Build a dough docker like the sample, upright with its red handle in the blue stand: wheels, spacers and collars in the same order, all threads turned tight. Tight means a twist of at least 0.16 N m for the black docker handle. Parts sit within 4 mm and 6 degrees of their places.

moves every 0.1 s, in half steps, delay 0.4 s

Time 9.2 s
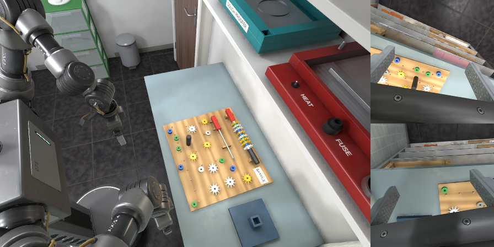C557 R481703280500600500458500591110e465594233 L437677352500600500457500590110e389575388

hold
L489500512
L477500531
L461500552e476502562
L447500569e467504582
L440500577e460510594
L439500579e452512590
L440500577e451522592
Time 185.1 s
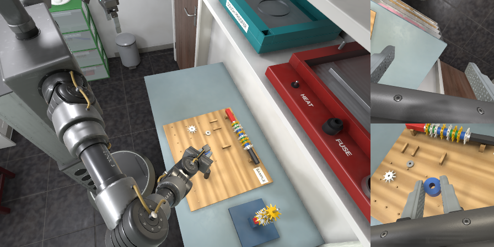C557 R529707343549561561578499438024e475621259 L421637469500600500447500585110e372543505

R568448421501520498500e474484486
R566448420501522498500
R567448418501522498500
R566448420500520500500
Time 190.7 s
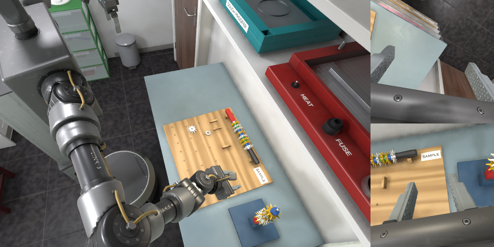C557 R550702313571565529538500408049e471615256 L421636469500600500447500585110e372543505

R460544592501504498500
R459546594e546572561
R459546594500502500500e545576572
R462542595500502500500
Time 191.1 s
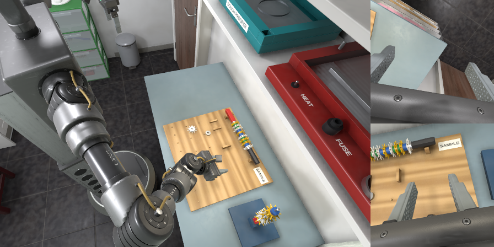C557 R542711333571565528537500407049e480626263 L422637469500600500447500585110e372543505

R460544594
R459544594500504500500
R459544594
R460544592
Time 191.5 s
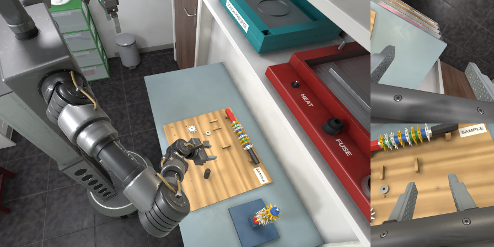C557 R533721355572564527535500406049e492645279 L421637469500600500447500585110e372543505

R461544593501502498500
R460544594501504498500e501574625
R461544593
R462542591
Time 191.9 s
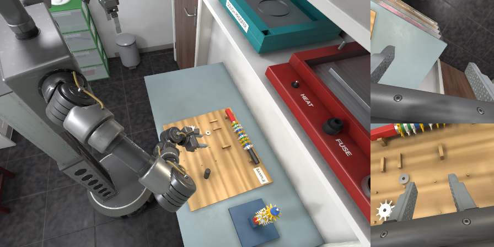C557 R525731374572565525533500406049e494664298 L421637469500600500447500585110e372543505

R466536579498502499500
R478522549
R492508519500502500500
hold
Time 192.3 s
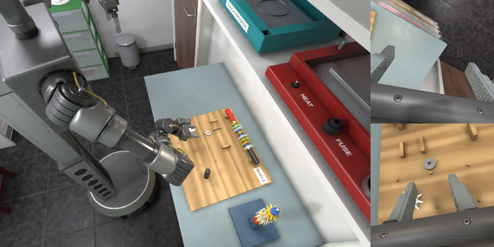C557 R517740393573564524531501405049e493677322 L422637470500600500447500585110e372543505

hold
hold
R505516503
R511534506
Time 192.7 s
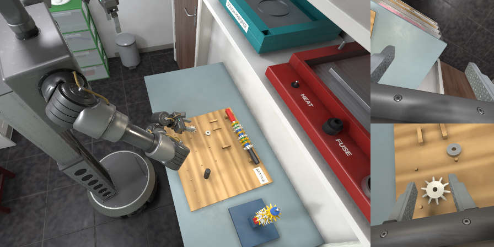C557 R513744402573564523530500405049e491681330 L421637470500600500447500585110e372543505

R510540503
R504534500
R501520498
hold
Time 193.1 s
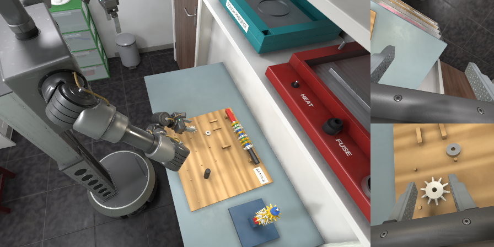C557 R514746402573564523530500405049e489683328 L421637469500600500447500585110e372543505

hold
R499500502500500500460
R500500500500500500460
R500500500500500500460
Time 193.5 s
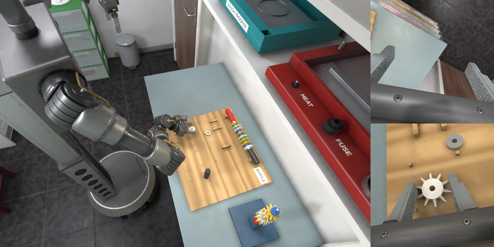C557 R515752403573564523530500405049e486685327 L421637469500600500447500585110e372543505

hold
hold
hold
R500498500500500500462
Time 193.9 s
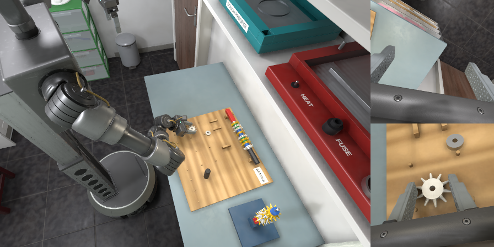C557 R515752403573564523530500405049e486685327 L421637470500600500447500585110e372543505

hold
R500496500
R500476500
R503454495
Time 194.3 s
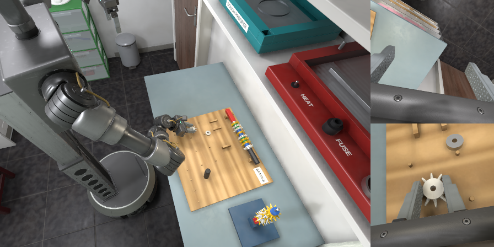C557 R515752403573564523530500405031e486685327 L421637469500600500447500585110e372543505

R516438470
R530432444501498498500
R542434423
R547440414501498498500
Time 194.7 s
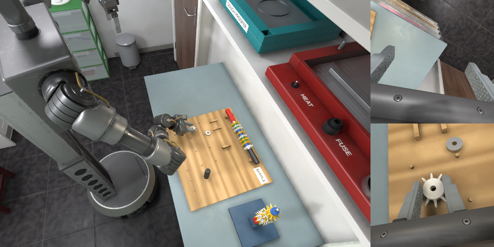C557 R515747402573564523530500405031e489683327 L421637469500600500447500585110e372543505

R548444412501496498500
R548444412
R547444414501496498500
R546444416
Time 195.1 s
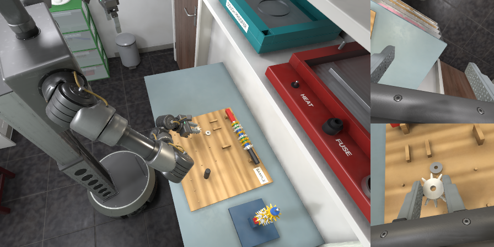C557 R521735391573564524531500405031e494674316 L421637470500600500447500585110e372543505

R545444413501496498500
R546444411
R548446412
R547446414500498500500
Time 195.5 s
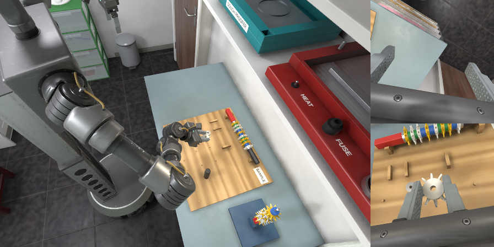C557 R533722370574562526533500406031e493655287 L421637469500600500447500585110e372543505

R548444412500496500500
R547444414501496498500
R548444412
R547444414501498498500
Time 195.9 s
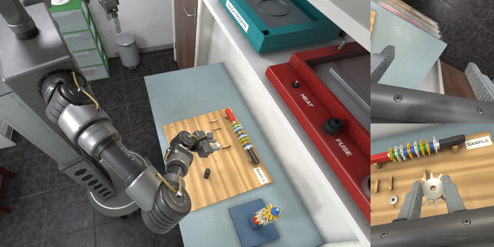C557 R541712354574562527534500406031e489641275 L421637469500600500447500585110e372543505

R547444414501496498500
R547444414
R548444412
R548442412501498498500
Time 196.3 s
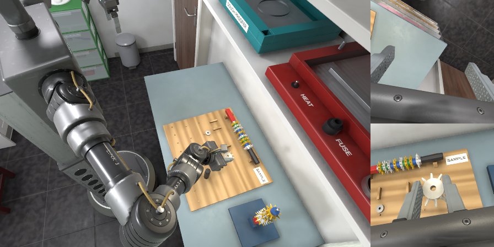C557 R552699333574561529537500407031e479622261 L421637469500600500447500585110e372543505

R549442413499496497500
R548444412e474480486
R548444412501498498500e477488488
R547448414501498498500
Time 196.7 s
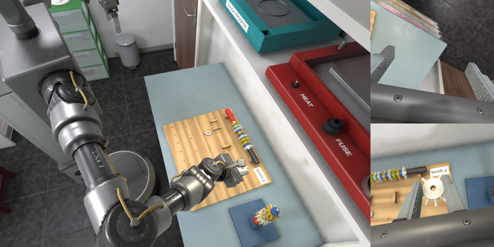C557 R562688315574560531539501408031e471613256 L421637469500600500447500585110e372543505

R547466414
R545488417
R540504431
R529512445
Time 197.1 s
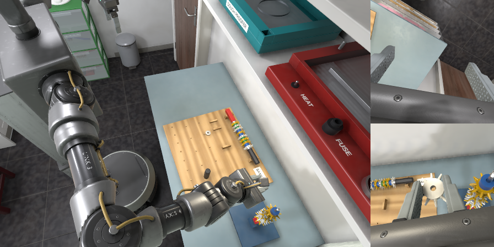C557 R571676297574559533541500409031e466610253 L421636469500600500447500585110e372543505

R516510470
hold
R498498499
hold
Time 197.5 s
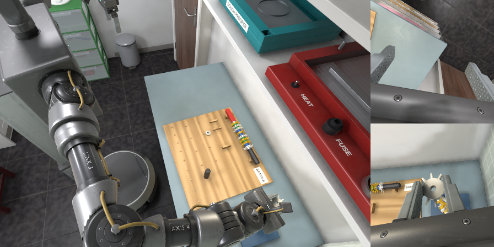C557 R579676282574559533541500409031e469611255 L422637469500600500447500585110e372543505

hold
R502500501501498498500
R503504499
R502506501
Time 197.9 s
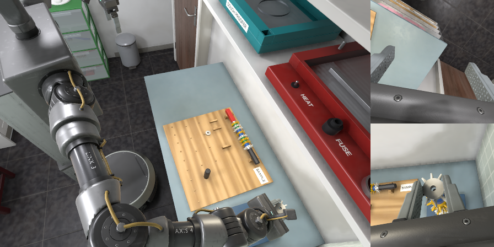C557 R580676281574559533541500409031e469612255 L421637469500600500447500585110e372543505

R499508502
R497510501
R496510500
R496510498
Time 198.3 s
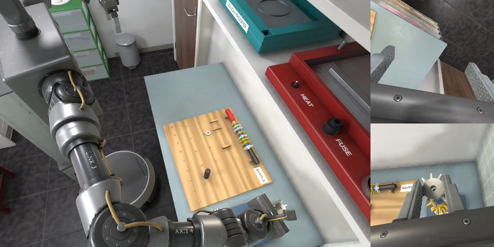C557 R580677280574558534542500409031e469612255 L422637469500600500447500585110e372543505

R496512498
R498512499
R499510502
R499508502
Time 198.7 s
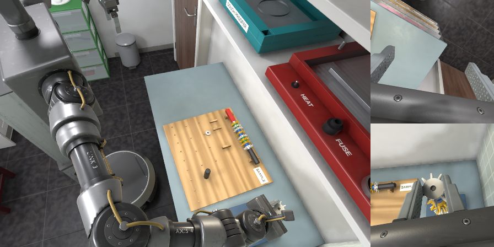C557 R580679280574558534542500409031e470612255 L421637469500600500447500585110e372543505

hold
hold
hold
R500506500497500505500
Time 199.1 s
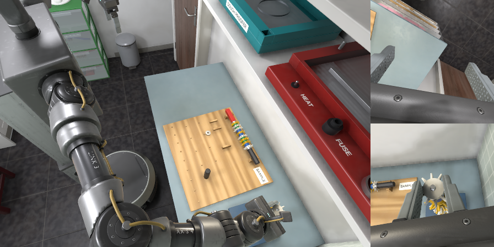C557 R580681280574558534542500409031e470613255 L421637469500600500447500585110e372543505

R503512499497500510500
R504516500496500512500
R506516501495500509518
hold
hold
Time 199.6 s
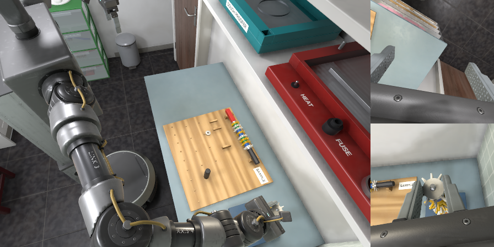C557 R580682280573559533542500409031e471613256 L421637469500600500447500585110e372543505

hold
hold
hold
R498498499
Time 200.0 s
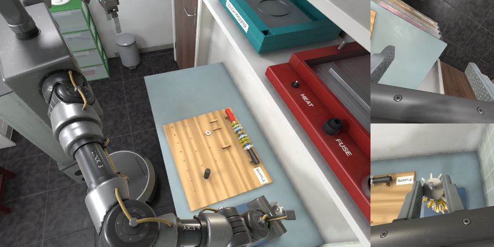C557 R581685281569565532542500409032e473615257 L422637469500600500447500585110e372543505

R487486495
R471474491
R440476486
R419488490500500500497e439462469
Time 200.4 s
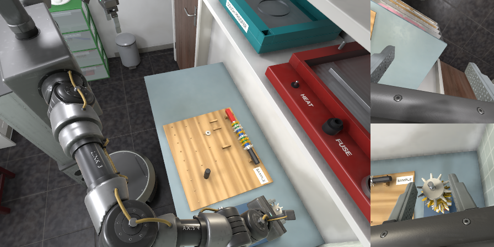C557 R580685280569565532542500409049e473615257 L421637469500600500447500585110e372543505

R428512527
R453536570
R470552593
R479554598
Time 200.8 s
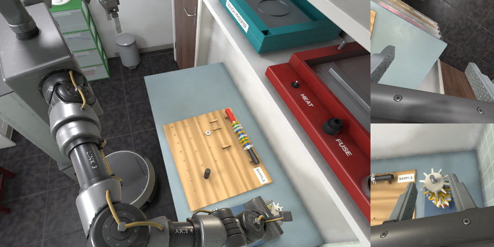C557 R574681279569565532541500409049e467610254 L422637469500600500447500585110e372543505

R476554599
R473552597500498500500
R471550596
R472550594
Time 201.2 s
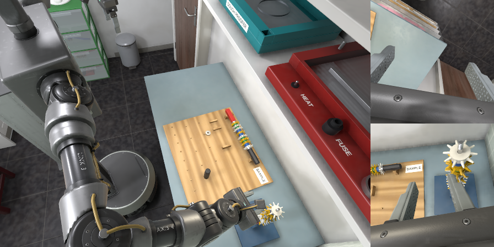C557 R562688292570564532541500409046e465609253 L421637469500600500447500585110e372543505

R475550596
R475552596
R475554598500498500500
R475552598
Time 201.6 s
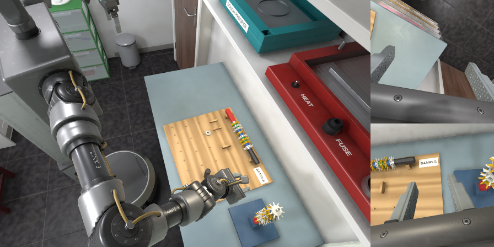C557 R557699312569565532542500409046e473616257 L421637469500600500447500585110e372543505

R473552597
R474550595
R474550595e540560556
R474552595e540562565
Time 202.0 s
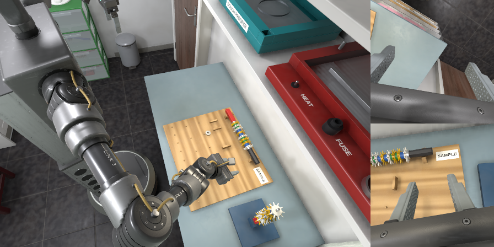C557 R553708330569565532542500409046e480624262 L422637469500600500447500585110e372543505

R475550596
R473552597
R473552597500498500500
R475550593
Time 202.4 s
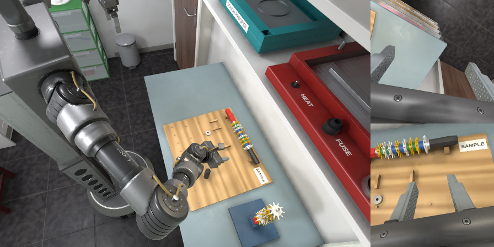C557 R547719350569565533543500410046e489637273 L421637469500600500447500585110e372543505

R474550595
R473550597
R474548590e506556585
R477542581501498498500
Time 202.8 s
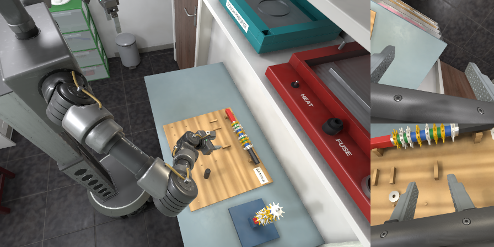C557 R542732372569565533544500410046e496655292 L421637469500600500447500585110e372543505

R487524550
R495510518500500500500
hold
hold
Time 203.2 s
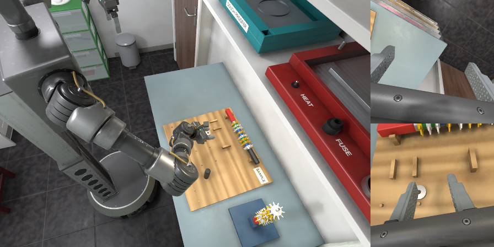C557 R537742391569565533544500410046e497667309 L421637469500600500447500585110e372543505

hold
R504510502
R506522506
R506530506
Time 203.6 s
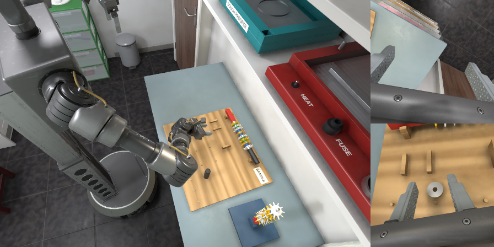C557 R536744396569564534544500410046e497669311 L421637469500600500447500585110e372543505

R507530504
R504528500
R500522500
hold
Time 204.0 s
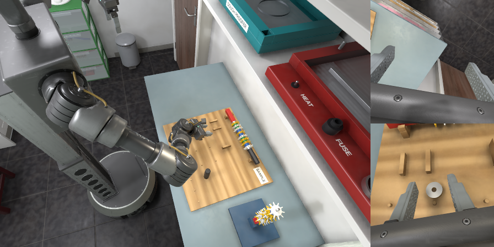C557 R537747396569564534544500410046e496670313 L421637470500600500447500585110e372543505

R500502500
hold
R500500500500500500460
R500500500500500500460
